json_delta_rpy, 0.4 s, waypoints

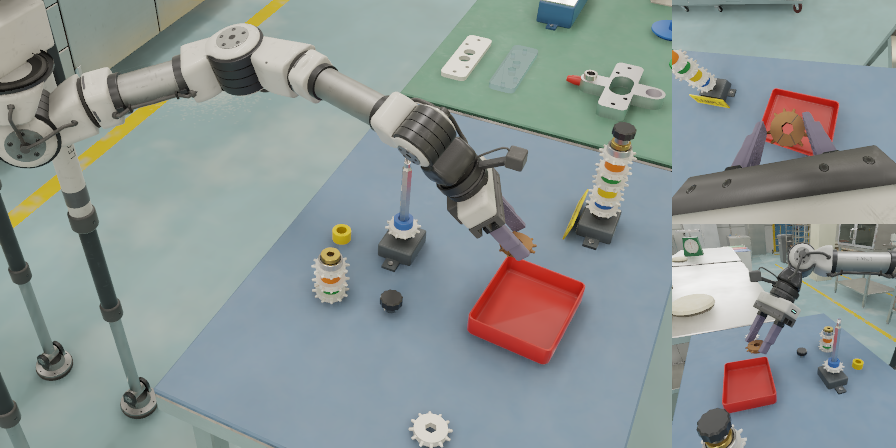R 1006 175 142, 60 25 -76, 40 -92 2, 51. Camera 1188 -714 936, -36 66 -66, 88 47 0

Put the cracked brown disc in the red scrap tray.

{"arm": {"position": {"x": 41.2, "y": -9.7, "z": -67.3}, "rotation": {"roll": 0.5, "pitch": -0.2, "yaw": 7.3}, "grip": 0.37}}
